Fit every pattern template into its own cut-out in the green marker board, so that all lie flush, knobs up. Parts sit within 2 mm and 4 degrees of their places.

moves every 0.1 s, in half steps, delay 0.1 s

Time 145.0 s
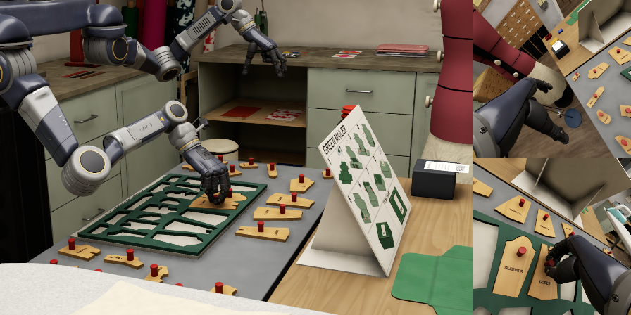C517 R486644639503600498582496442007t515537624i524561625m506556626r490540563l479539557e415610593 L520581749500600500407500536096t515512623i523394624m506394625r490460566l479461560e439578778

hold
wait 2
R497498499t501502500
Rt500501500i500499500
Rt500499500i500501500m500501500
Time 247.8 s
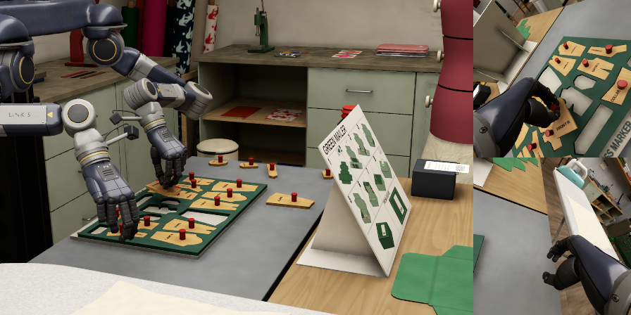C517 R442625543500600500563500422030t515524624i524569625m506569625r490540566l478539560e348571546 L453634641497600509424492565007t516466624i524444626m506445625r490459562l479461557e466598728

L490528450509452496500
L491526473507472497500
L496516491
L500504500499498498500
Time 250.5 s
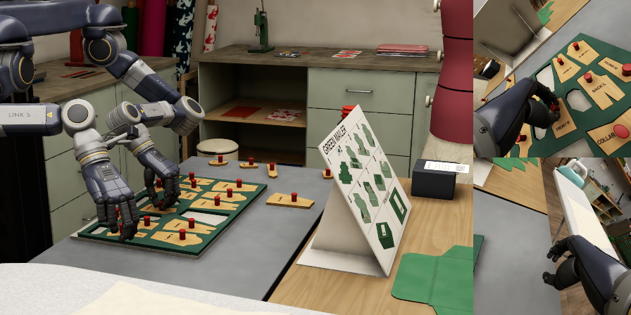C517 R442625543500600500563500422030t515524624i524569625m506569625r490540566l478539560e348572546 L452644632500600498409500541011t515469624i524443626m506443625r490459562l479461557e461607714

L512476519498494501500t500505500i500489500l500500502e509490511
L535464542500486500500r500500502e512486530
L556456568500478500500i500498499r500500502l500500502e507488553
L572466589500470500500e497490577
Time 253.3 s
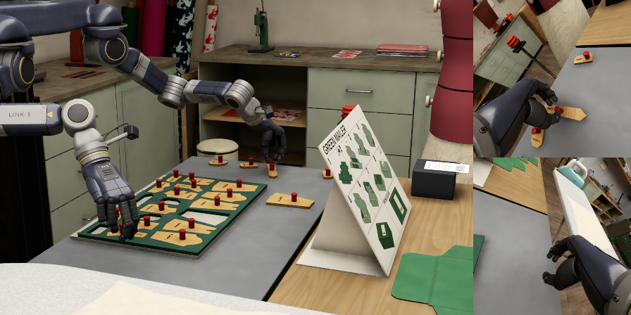C517 R442625543500600500563500422030t515524624i524569625m506569625r490540566l478539560e348572546 L526642719500600500420500440020t515470625i524434625m506436625r490460566l478461560e449598759

L498522501t500495500i500504500m500505500
L500516500t500495500i500504500m500505500
L498508501t500500499i500504501m500505500
L498504501t500501500i500504501m500506500
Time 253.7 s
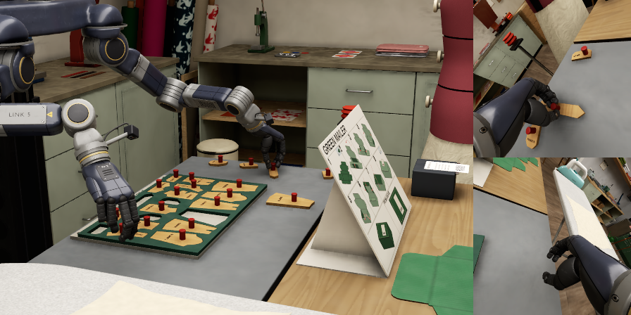C517 R442625543500600500563500422030t515524624i524569625m506569625r490540566l478539560e348572546 L526646719500600500420500440009t515465625i524439625m506442626r490460566l478461560e448600759

Lt500498499i500500499m500501499
Lt500495499i499500499r500500499l501500499
Lt500494499i499501499m500499499r500499498l501500498
L498496501
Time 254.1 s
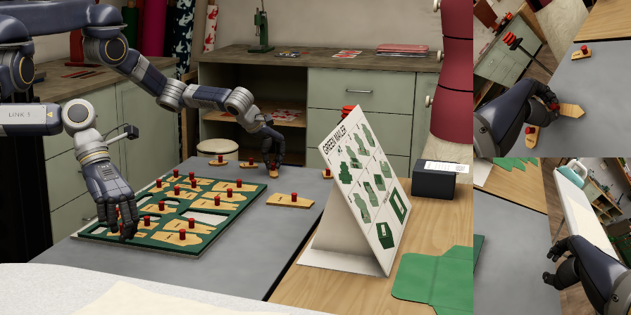C517 R442625543500600500563500422030t515524624i524569625m506569625r490540566l478539560e348572546 L526647719500600500420500440008t515464624i524440625m506443625r490460565l479461559e448600758

L493490499500504500500r500499498l500500498
L486480493500514500500m500502500e497488514
L469466478500532500500t501497499e486484528
L452456463500552500500e472484538
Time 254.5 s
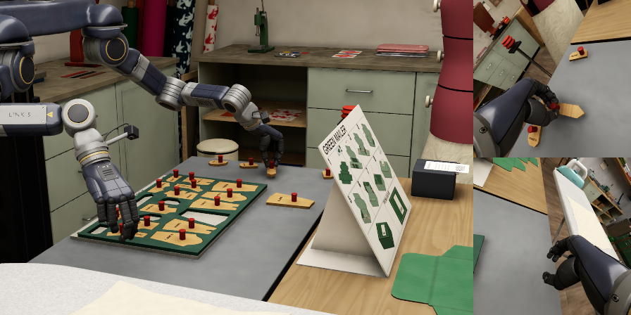C517 R442625543500600500563500422030t515524624i524569625m506569625r490540566l478539560e348572546 L524644717500600500416500446007t515464624i523440626m506443625r490459563l479461557e448599760

L437456453500568500500e462484544
L428460446500578500500e458478545
L426474442500582500500e459476543
L426488442498582501500e464472539
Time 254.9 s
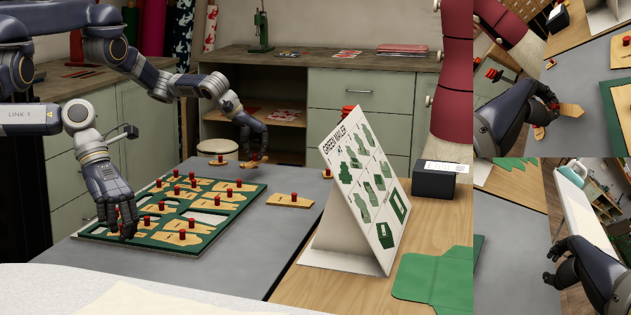C517 R442625543500600500563500422030t515524624i524569625m506569625r490540566l478539560e348571546 L510635707500600501400500496007t515464624i523440626m506444626r490459563l479461557e440595769

L426496442498584501500
L424498443498584501500
L424500443498582501500
L427500444500582500500
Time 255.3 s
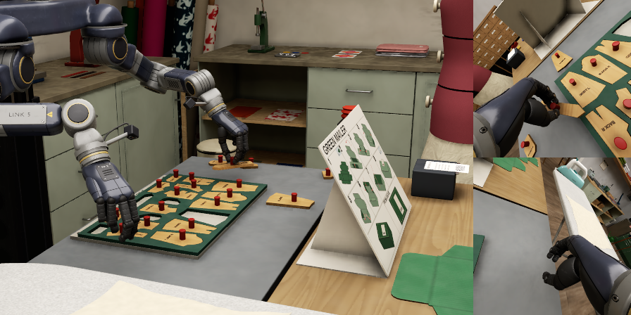C517 R442625543500600500563500422030t515524624i524569625m506569625r490540566l478539560e348571546 L494634694500600500417500555007t515464624i523440626m506444626r490459563l479461557e434589776

L427500444500584500500
L426500442499584503500
L428500441499582503500
L428500441500582500500
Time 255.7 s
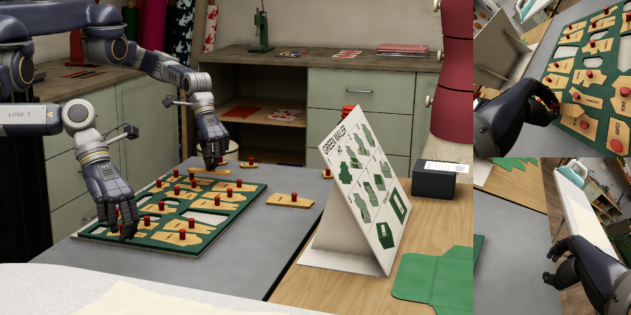C517 R442625543500600500563500422030t515524624i524569625m506569625r490540566l478539560e348571546 L478634681500600500465500594007t515464624i523440626m506444626r490459563l479461557e439580778

L426500442500582500500e566492460
L426498442498582501500e571496447
L427498444500582500500
L424498443501584497500
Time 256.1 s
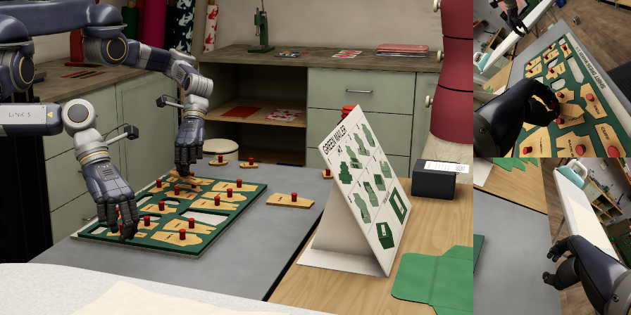C517 R442625543500600500563500422030t515524624i524569625m506569625r490540566l478539560e348572546 L462634668500600500526500597007t515464624i523440626m506444626r490459563l479461557e452578770

L424498443502584495500
L424498443503582492500e575496393
L426500446502578490500e567488379
L429506449504574490500e553492372
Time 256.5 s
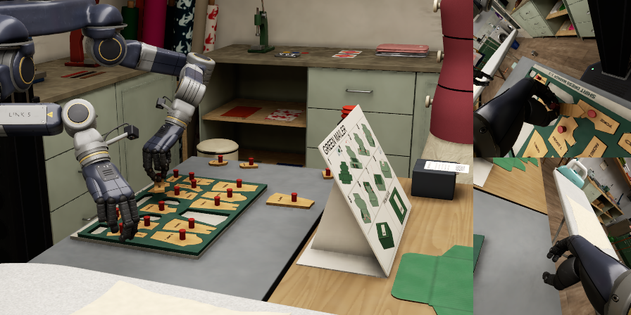C517 R442625543500600500563500422030t515524624i524569625m506569625r490540566l478539560e348572546 L446634656506600501578495563007t515464624i523440626m506444626r490459563l479461557e469578749

L443516461504558490500e534496388
L461524473504540490500
L480522489503522492500
L490516498
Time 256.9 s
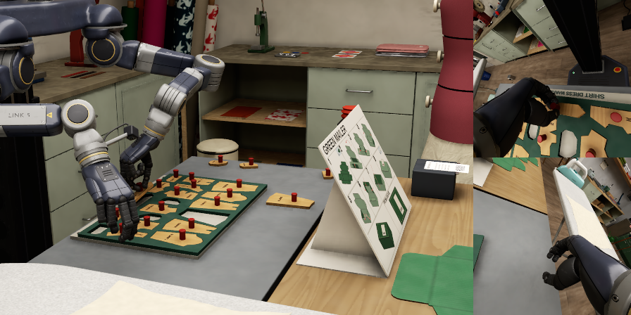C517 R442625543500600500563500422030t515524624i524569625m506569625r490540566l478539560e348572546 L436638648514599501595486527007t515464624i523440626m506444626r490459563l479461557e477577725

L496510502
hold
hold
L499498503499500498500
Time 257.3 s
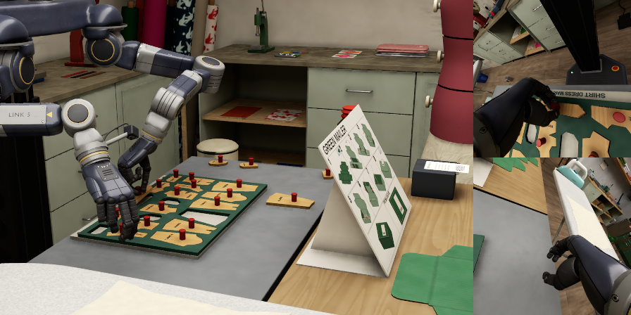C517 R442625543500600500563500422030t515524624i524569625m506569625r490540566l478539560e348572546 L435640647514599501595486526007t515464624i523440626m506444626r490459563l479461557e477578723

hold
hold
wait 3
L500500504
hold
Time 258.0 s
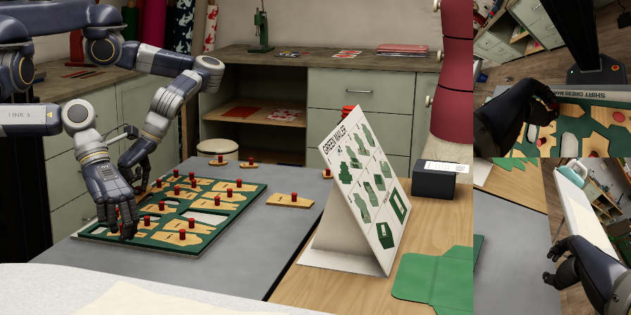C517 R442625543500600500563500422030t515524624i524569625m506569625r490540566l478539560e348572546 L435640648515599501595485526007t515464624i523440626m506444626r490459563l479461557e477578723

hold
hold
L501502502498502501500
L503504501496502500500
L501506502496502500500
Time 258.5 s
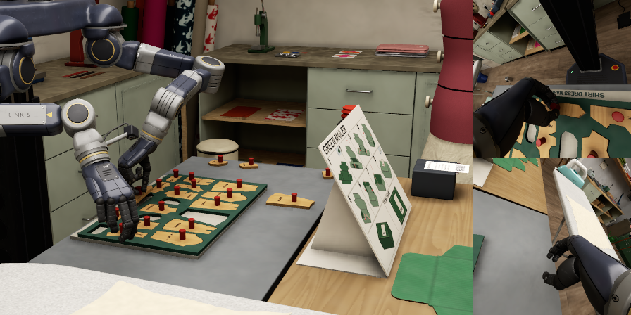C517 R442625543500600500563500422030t515524624i524569625m506569625r490540566l478539560e348572546 L435640648515599500595486526007t515464624i523440626m506444626r490459563l479461557e477578723

L499508503
L496506500
L495502498
L497504499500500506500
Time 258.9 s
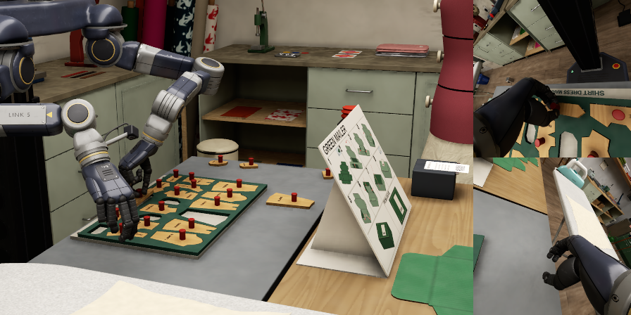C517 R442625543500600500563500422030t515524624i524569625m506569625r490540566l478539560e348572546 L435642648515599498596486525007t515464624i523440626m506444626r490459563l479461557e477579724

L503510501500500515500
L508512503498500520500
L508512503498500520500
hold
